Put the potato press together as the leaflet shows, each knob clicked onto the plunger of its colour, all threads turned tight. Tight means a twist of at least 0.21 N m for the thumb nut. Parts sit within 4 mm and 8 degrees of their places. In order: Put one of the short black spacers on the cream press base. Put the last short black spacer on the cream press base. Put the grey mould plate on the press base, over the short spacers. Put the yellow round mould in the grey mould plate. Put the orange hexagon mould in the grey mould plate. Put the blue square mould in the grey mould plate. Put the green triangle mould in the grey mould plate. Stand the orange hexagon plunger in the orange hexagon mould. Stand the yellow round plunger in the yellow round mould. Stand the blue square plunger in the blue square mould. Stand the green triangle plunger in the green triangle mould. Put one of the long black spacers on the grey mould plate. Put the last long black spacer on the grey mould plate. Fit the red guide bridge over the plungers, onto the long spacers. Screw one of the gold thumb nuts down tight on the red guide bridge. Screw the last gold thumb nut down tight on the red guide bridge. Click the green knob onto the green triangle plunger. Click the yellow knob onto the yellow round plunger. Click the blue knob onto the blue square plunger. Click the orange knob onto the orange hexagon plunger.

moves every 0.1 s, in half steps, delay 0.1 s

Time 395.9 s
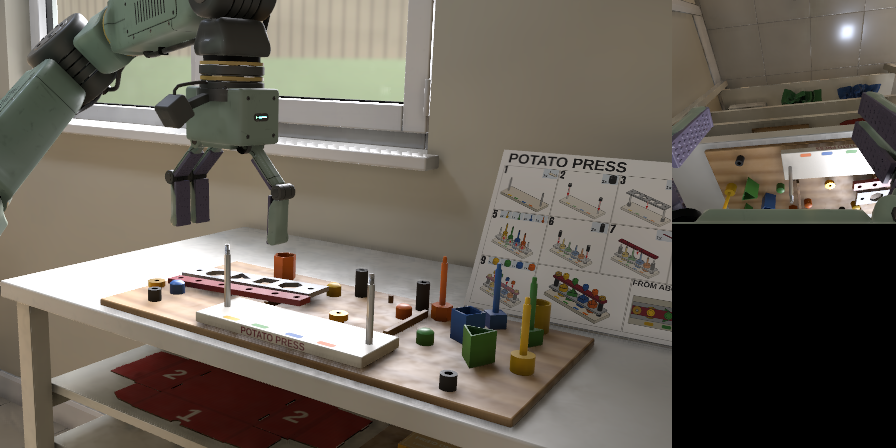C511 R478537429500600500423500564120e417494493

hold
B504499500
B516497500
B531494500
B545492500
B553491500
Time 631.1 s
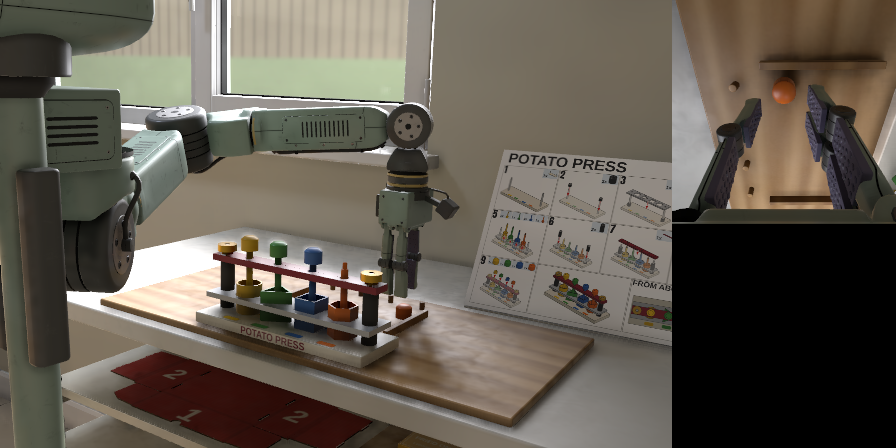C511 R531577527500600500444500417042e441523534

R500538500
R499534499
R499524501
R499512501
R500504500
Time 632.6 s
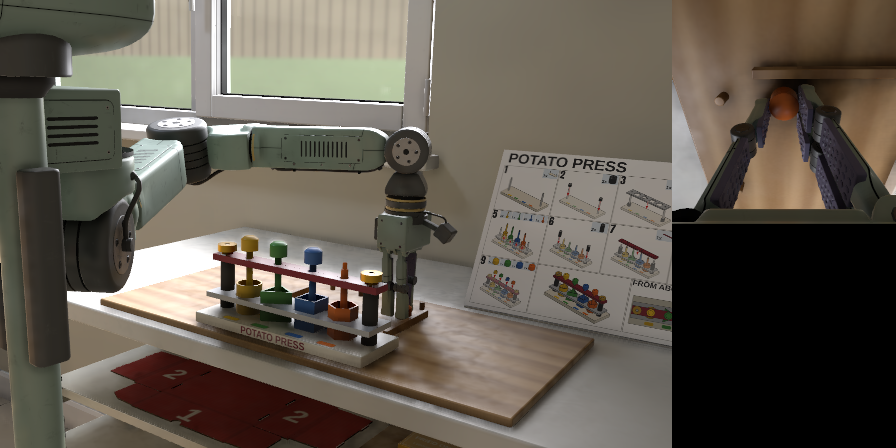C511 R531584527500600500444500417024e441527535

R499480499
R495462494
R484446479
R472436463
R462432451
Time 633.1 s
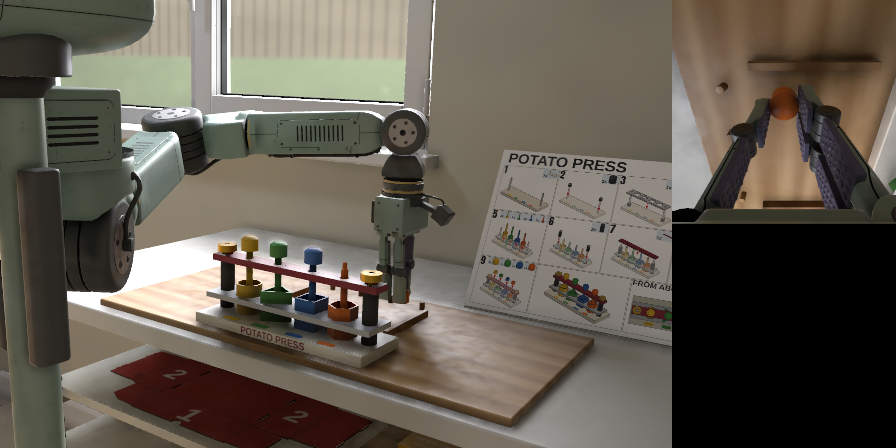C511 R528573522500600500444501417024e438521534

R456436445
R455436444
R454434442
R452432441
R451436439
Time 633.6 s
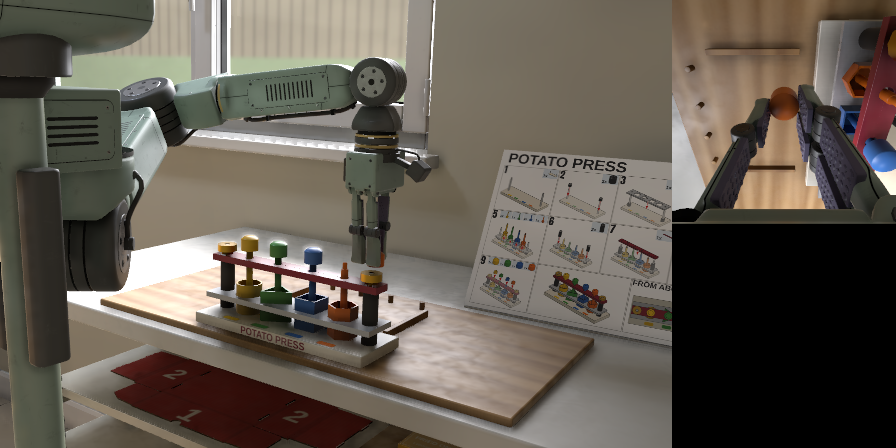C511 R515555507501600501444501417024e430511531

R451446439
R452458441
R460476450
R472498463
R484518479
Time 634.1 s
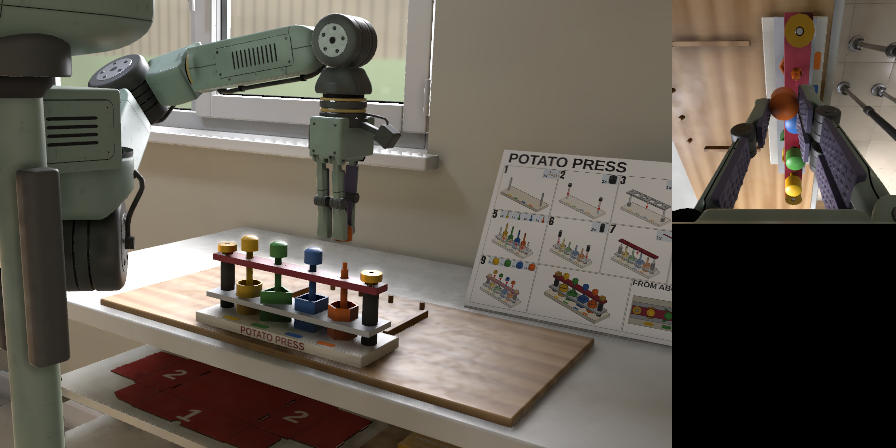C511 R505546494500600501444501417024e424505528

R493530493
R499522499
hold
hold
hold
R503502497
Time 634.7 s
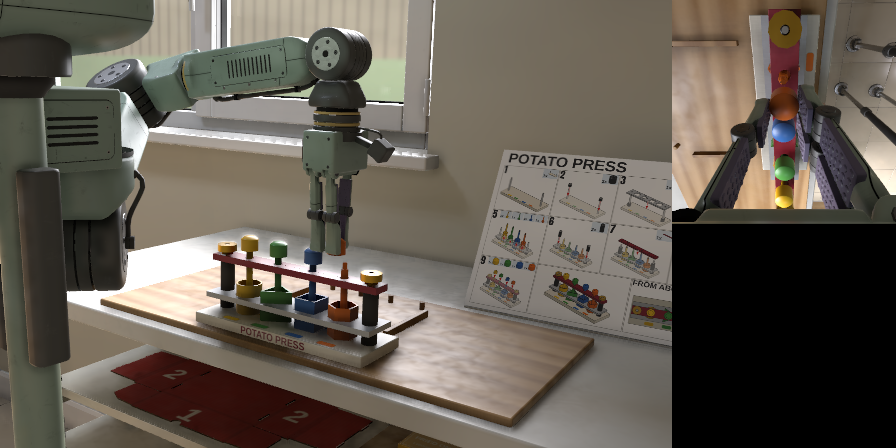C511 R503551492500600500444500417024e423507529

R507504496
R509504495
R509504495
R509504495
R507504496
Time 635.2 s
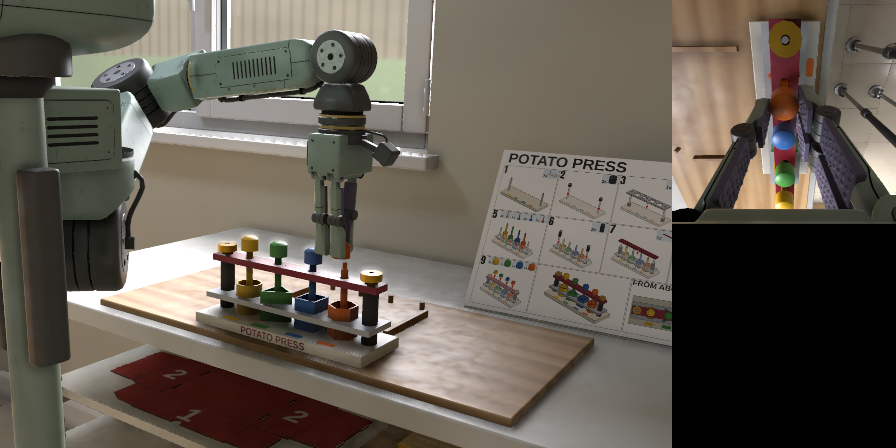C511 R505552491500600500444500417024e425507529

R506506497
R504508496
R503508497
R500510500
R499510501
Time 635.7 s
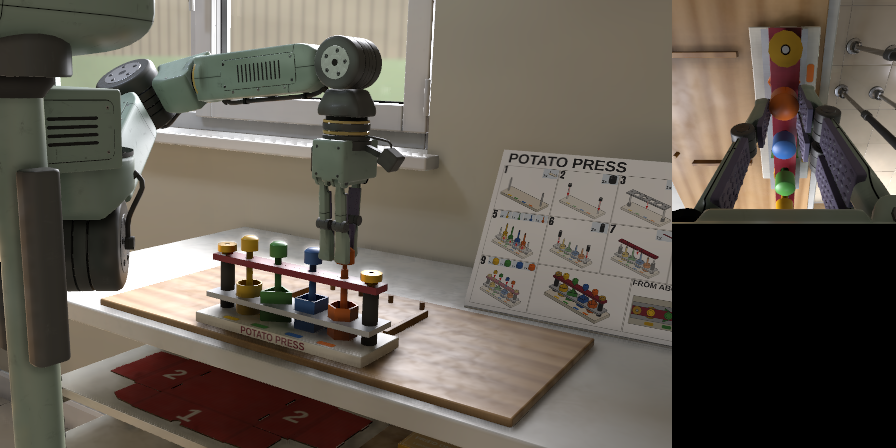C511 R507554490500600500444500417024e426507529

R500510500
R500510500
R500510500
R500512500
R500516500
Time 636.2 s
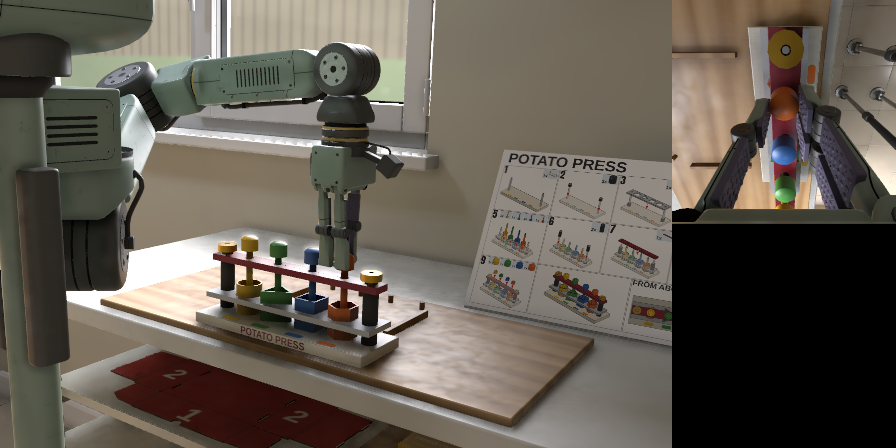C511 R507555490501600500444500417024e426508530

R500520500
R499524501
R499528501
R499530501
hold
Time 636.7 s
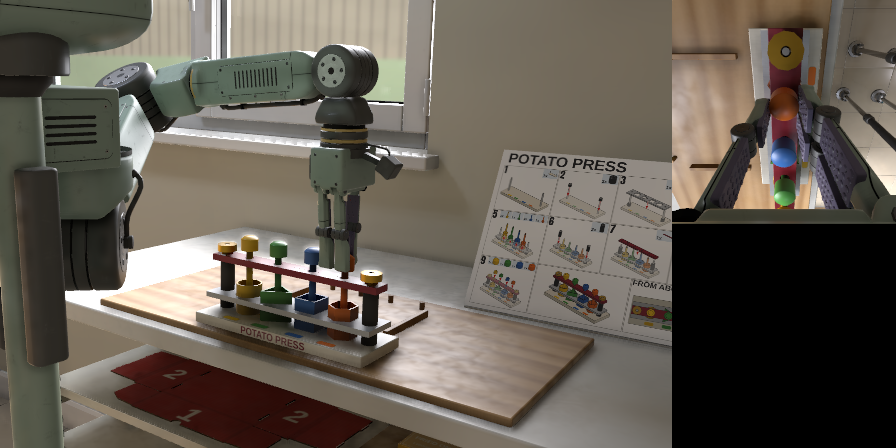C511 R507556490502600500444501417025e426508530

hold
hold
R499526501
R499522501500500503500
R500510500501500501500
R500502500500500500512
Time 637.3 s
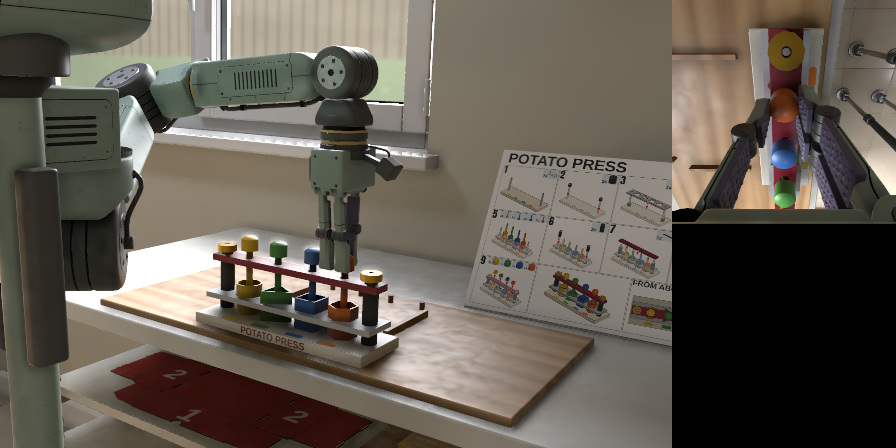C511 R507556490502600500444501417024e426508530

R501502501
hold
hold
hold
hold
R500492500
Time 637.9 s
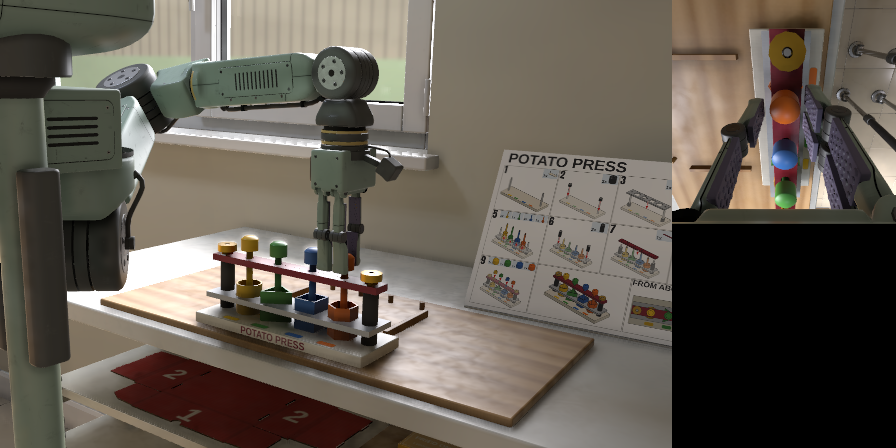C511 R507557490502600500444501417036e425508530

R499472499
R497450500
R494432503
R488420508501500501524
R476414516500500503500
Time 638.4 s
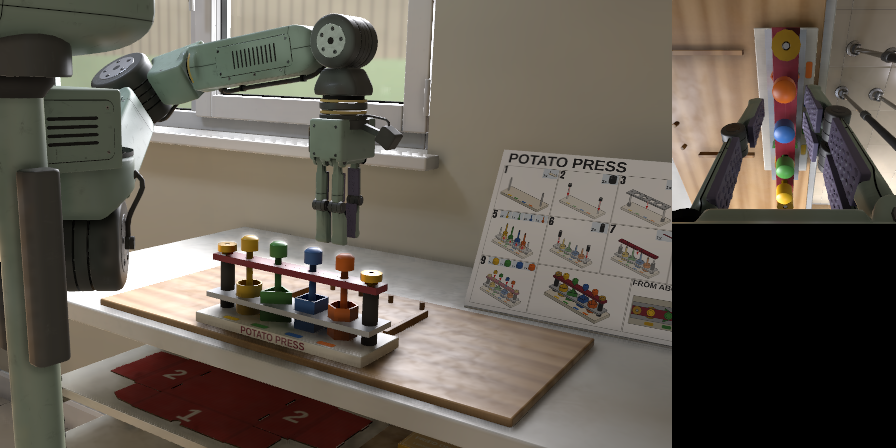C511 R506544491502600500444501417036e425505528

R470420521
R472438520
R479460513500500503500
R490482507
hold
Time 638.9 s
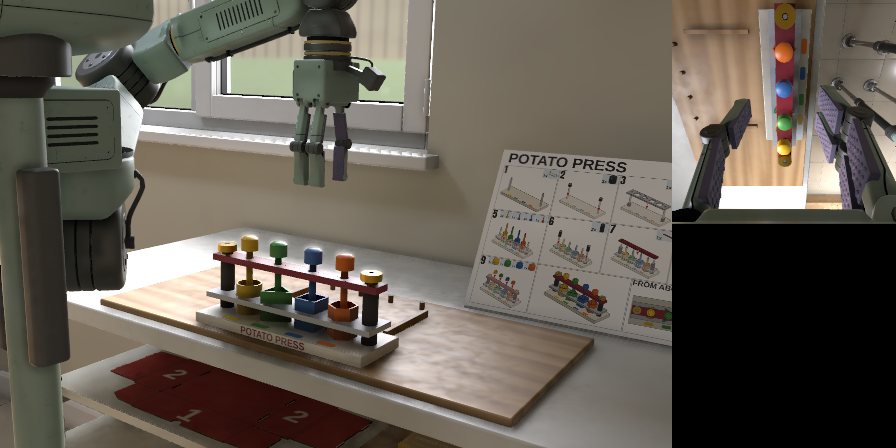C511 R500528495500600500444500417060e421500525

hold
hold
hold
hold
hold
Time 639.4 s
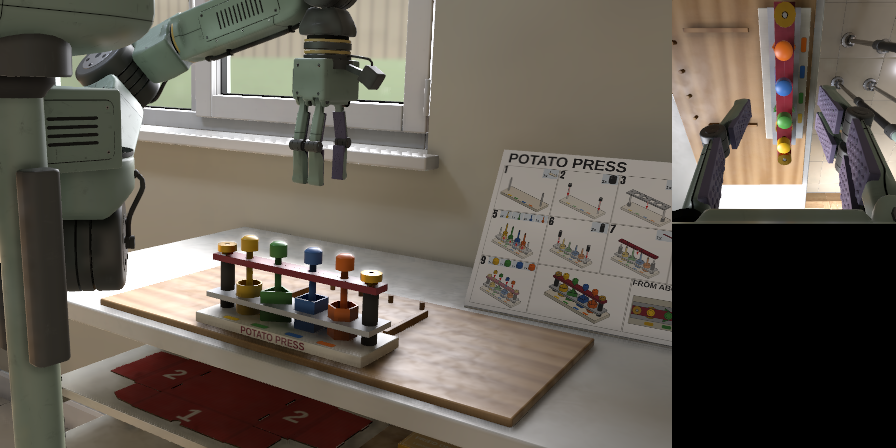C511 R500528495500600500444500417060e421499525

hold
hold
hold
hold
hold
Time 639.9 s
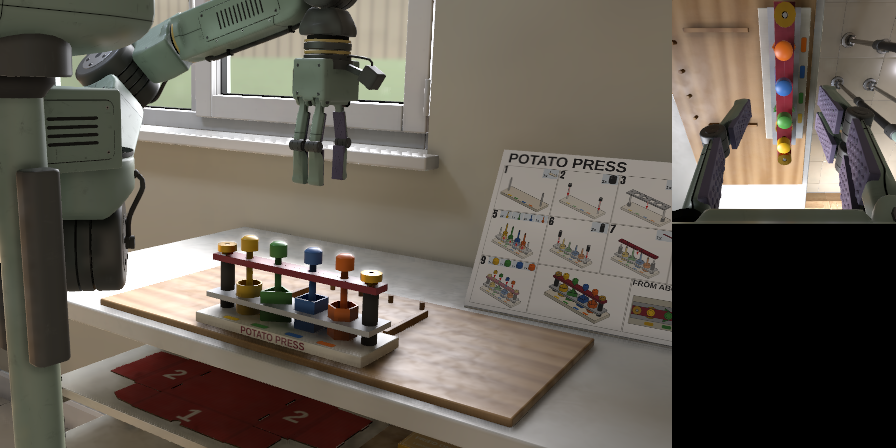C511 R500528495500600500444500417060e421499525

done
